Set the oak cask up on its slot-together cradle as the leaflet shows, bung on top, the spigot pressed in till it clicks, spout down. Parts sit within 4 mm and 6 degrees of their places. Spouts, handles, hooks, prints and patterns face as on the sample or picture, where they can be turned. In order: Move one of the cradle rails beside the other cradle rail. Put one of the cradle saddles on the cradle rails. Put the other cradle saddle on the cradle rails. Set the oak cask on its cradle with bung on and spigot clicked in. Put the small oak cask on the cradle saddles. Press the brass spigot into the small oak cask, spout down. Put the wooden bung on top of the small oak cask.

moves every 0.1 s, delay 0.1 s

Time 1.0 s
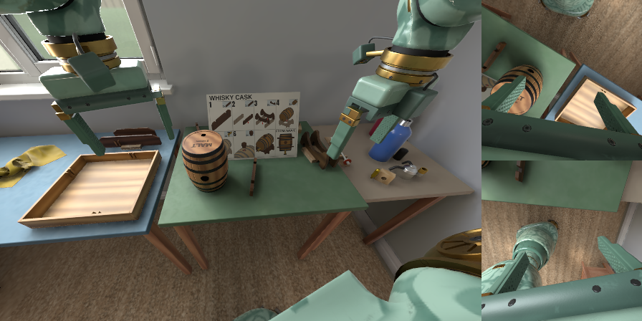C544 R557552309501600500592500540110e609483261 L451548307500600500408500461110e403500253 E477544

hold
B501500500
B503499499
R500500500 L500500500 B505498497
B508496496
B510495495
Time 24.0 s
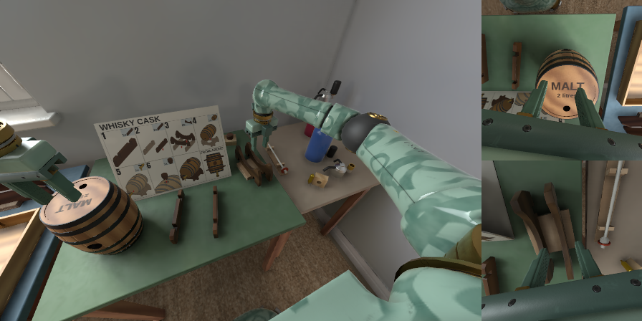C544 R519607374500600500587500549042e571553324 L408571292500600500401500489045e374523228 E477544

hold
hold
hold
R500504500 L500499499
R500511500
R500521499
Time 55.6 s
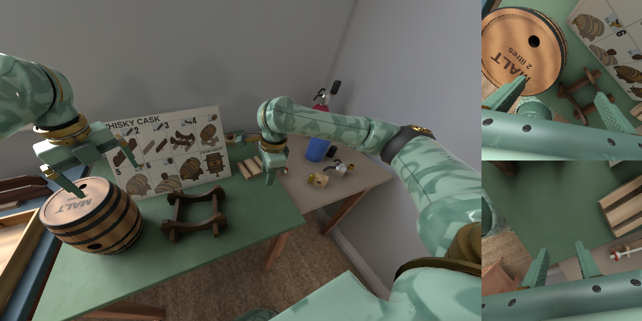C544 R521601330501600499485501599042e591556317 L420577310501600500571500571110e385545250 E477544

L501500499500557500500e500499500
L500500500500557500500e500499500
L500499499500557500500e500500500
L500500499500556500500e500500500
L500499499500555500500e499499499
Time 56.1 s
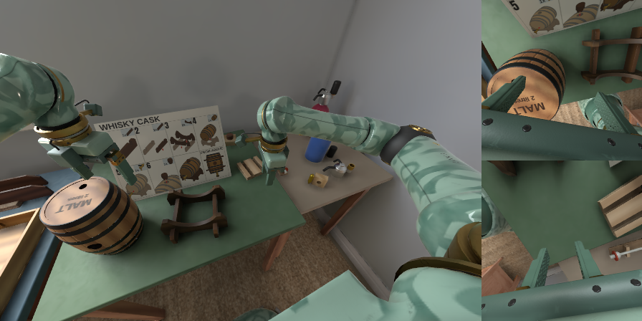C544 R521601330501600499485501599042e591556317 L420577310500600500597500476110e385545250 E477544

L500499500500550500500
L500500500500541500500
L500500500500525500500
hold
L501499499
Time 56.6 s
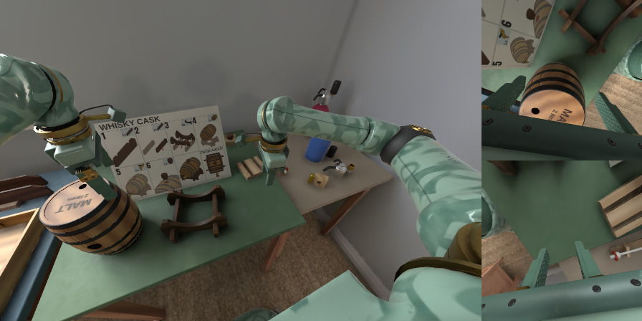C544 R521601330501600499485501599042e591556317 L420577310500600500552500414110e386547251 E477544

hold
hold
L501503499500500500500
L501509499500501500500
L501519498
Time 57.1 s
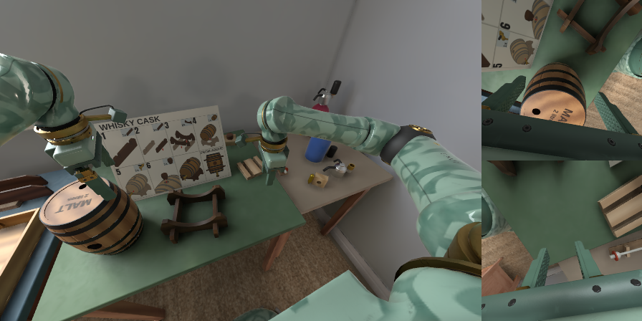C544 R521601330501600499485501599042e591556317 L420578310500600500551500414110e386548251 E477544

L501529498500502499500
L500536498
L500539498
L498534497
L496526497
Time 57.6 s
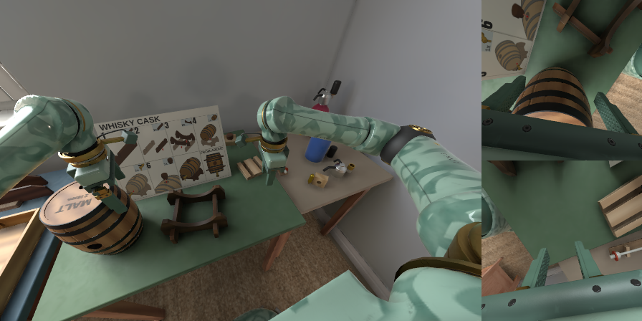C544 R521601330501600499485501599042e591556317 L420593309501600500549499413110e387560248 E477544

L493515497500498500500
L490507498500496500500
L487501501500492501500
L486500503500487501500
L483500505500484501500
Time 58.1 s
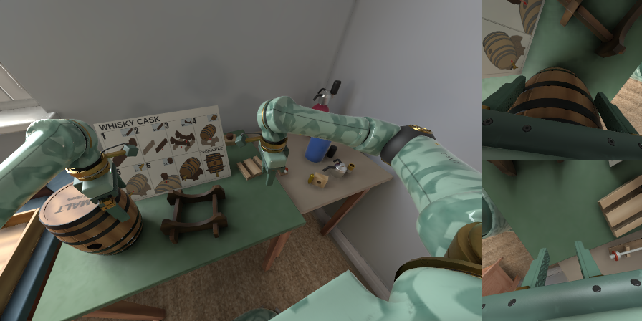C544 R521601330501600499485501599042e591556317 L416601309501600500554500416110e387566245 E477544

L482500505500482500500
L481500504500482500500
L481500502500482500500
L480500501499481501500
L480500500499481501500
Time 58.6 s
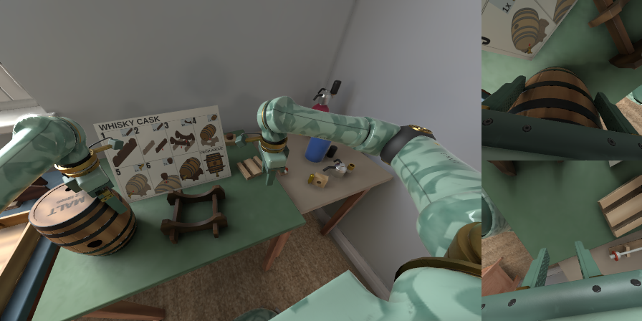C544 R521601330501600499485501599042e591556317 L408601312501600500576499435110e385564244 E477544

L481499498500482501500
L482499497500482501500
L482499496500481500500
L482500495499481500500
L483499493499482500500
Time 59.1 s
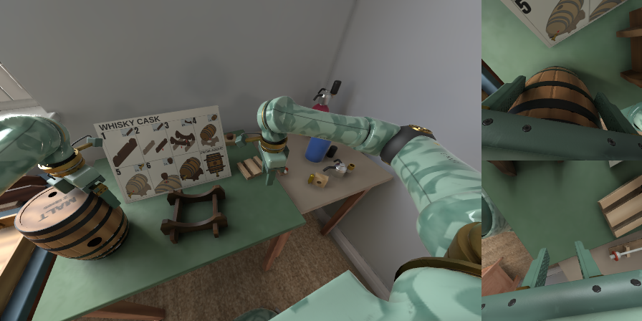C544 R521601330501600499485501599042e591556317 L398601312500600500593500463110e383562242 E477544

L484499492500482500500
L485500491500482500500
L486500490499482500500
L487500489499481500500
L488499488500481500500
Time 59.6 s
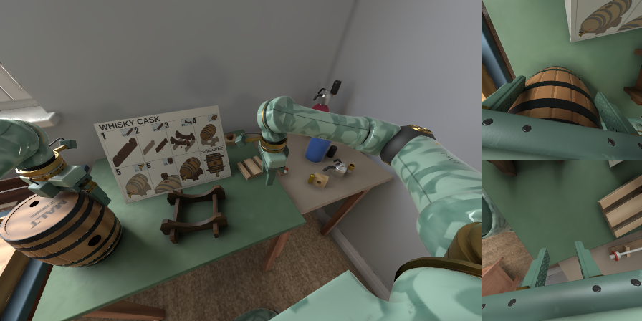C544 R521601330501600499485501599042e591556317 L390601308501600500600499494110e380560238 E477544

L488499487500482500500
L489499487500482500500
L491499486499482500500
L492499485499482500500
L493499485500482500500
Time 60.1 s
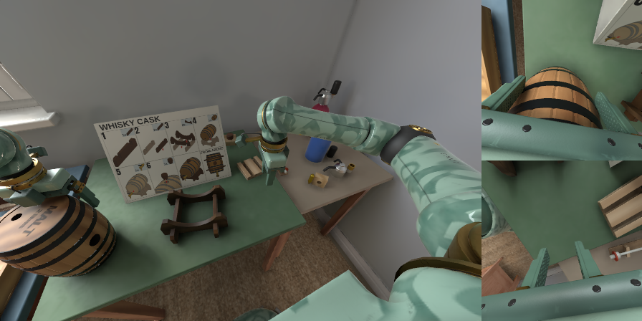C544 R521601330501600499485501599042e591556317 L383601302500600500597500526110e376558231 E477544

L495499485500482500500
L496499484500481500500
L497499484500481499500
L498500484500482499500
L498499484500482500500
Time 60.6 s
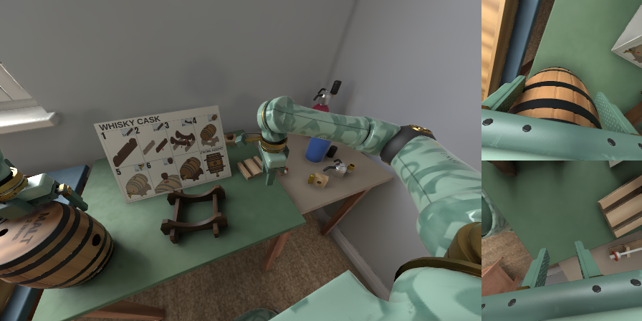C544 R521601330501600499485501599042e591556317 L380601295500600500583500556110e372556223 E477544

L500499484500482500500
L502499485500482499500
L503499485500482499500
L503499485500482500500
L505499485500482500500
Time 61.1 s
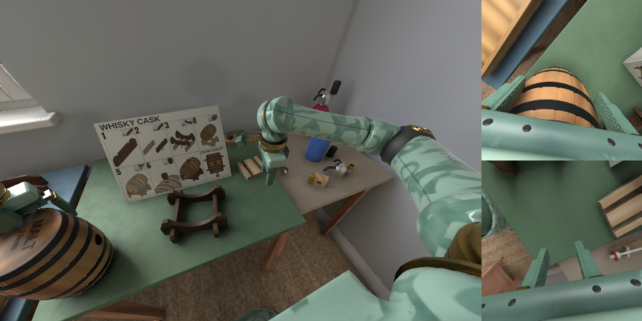C544 R521601330501600499485501599042e591556317 L379601287500600500562500579110e370554215 E477544

L507499485500482499500
L507499486500482499500
L506499488500483500500
L506499491500487499500
L505499494500492499500
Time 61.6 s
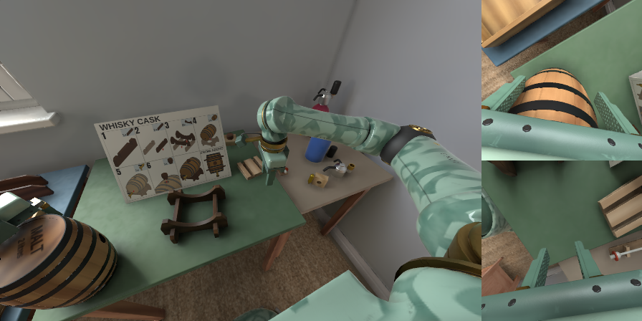C544 R521601330501600499485501599042e591556317 L381601280499600500534500594110e369551208 E477544

hold
hold
L502499500500499500500
hold
hold
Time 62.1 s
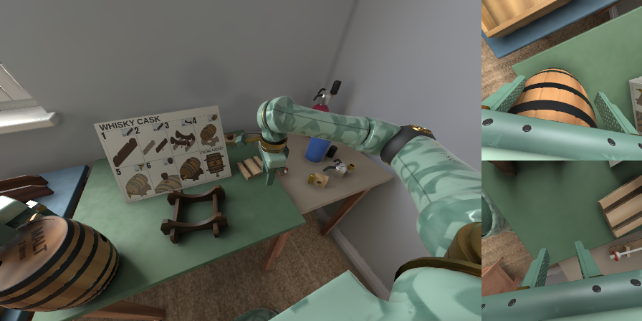C544 R521601330501600499485501599042e591556317 L382601278500600500528500596110e368551207 E477544

E502500
E519504
E549509
E581515
E602519
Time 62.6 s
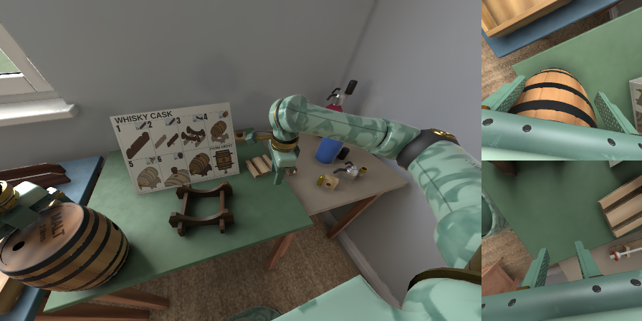C546 R532601328501600499496501600042e600556307 L388600290500600500537500593110e367550221 E483545

E602519
E580515
hold
hold
hold
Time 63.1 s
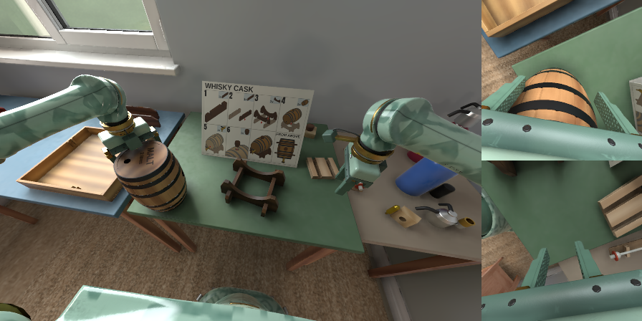C550 R571599307500600499537501593042e624554260 L424599332500600500572500569110e376548277 E507550

hold
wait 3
L501498501
L500495503
L498491506
L495486507
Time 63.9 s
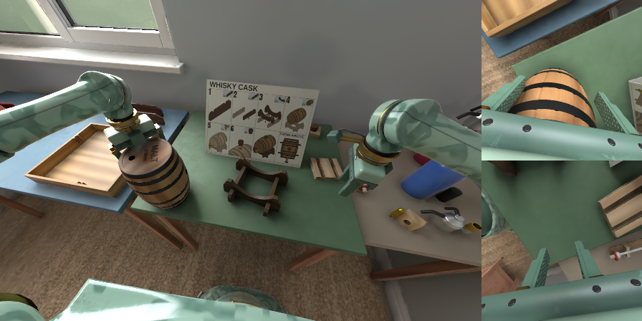C550 R572599306500600499539501592042e625554258 L425598334500600500573500568110e377548279 E508550

L493481508
L493478508
L495481505
L497487503499500500500
L499493501
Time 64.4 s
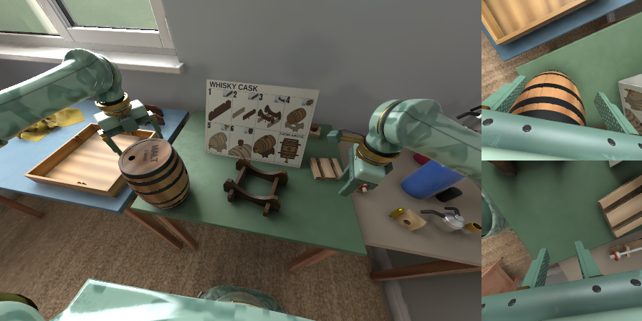C550 R572599306500600499539501592042e625554258 L422589337500600500573500568110e378545281 E508550

hold
L500499500
hold
hold
B499504497
B497512493
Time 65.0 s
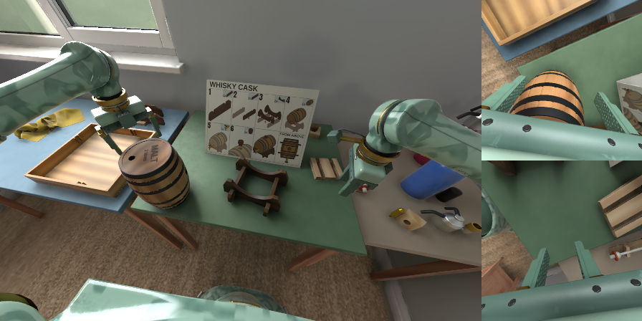C550 R572599306500600499539501592042e625554258 L422587338500600499573500568110e378544282 E508550

B495521488
B493529483
B491537479
B490543475
R499499499 B489547472
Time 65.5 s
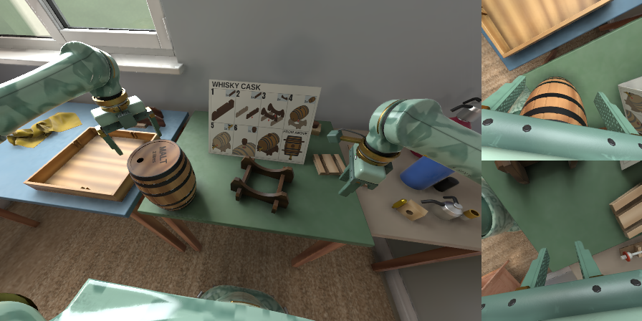C550 R572599306500600499539501592042e626554259 L422587338500600499573501568110e379544281 E508550

B488551470
B488553470
B488553470
B488551470
B489548472
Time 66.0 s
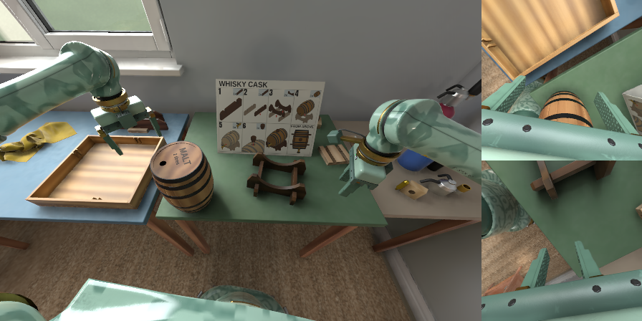C550 R572599306500600499539501592042e627554260 L422587338500600499573500568110e380544281 E508550

L501499499 B490544474
B491537478
B493530482
B495523487
B496515492
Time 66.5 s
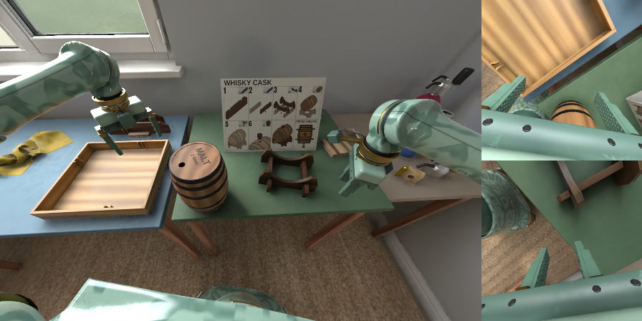C550 R572599306500600499539501592042e626554259 L422587338500600499573500568110e379544281 E508550

hold
hold
hold
hold
hold
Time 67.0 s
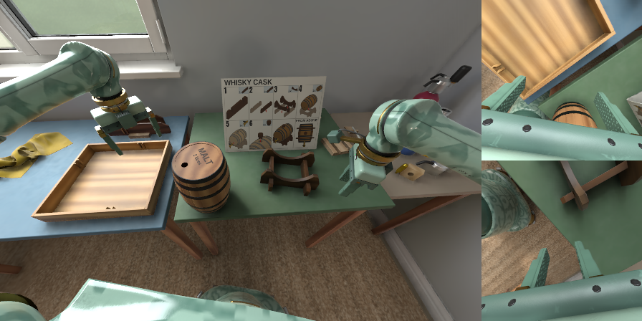C550 R572599306500600499539501592042e624554258 L422587338500600499573501568110e378544281 E508550

hold
hold
hold
hold
R492500499501501501540 L506502500498502499500
